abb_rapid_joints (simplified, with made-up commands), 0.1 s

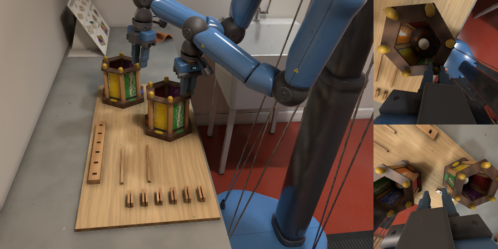R joints 0 12 105 0 -111 -45, 526 -215 221, 10 0 -99, 70 -71 7, 30. L joints -44 4 107 4 -104 -30, 371 -74 180, 4 -14 -99, -96 -26 0, 16. Torso joints 816. Base. Camera 521 884 726, -13 -81 -58, -99 13 4
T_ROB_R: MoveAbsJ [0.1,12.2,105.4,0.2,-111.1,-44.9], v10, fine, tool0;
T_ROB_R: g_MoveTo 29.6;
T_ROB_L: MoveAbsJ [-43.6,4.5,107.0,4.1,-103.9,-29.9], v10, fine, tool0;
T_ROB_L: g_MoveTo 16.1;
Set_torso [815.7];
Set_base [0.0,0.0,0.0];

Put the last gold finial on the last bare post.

T_ROB_L: g_MoveTo 28.2;
Set_base [-0.1,0.0,0.0];
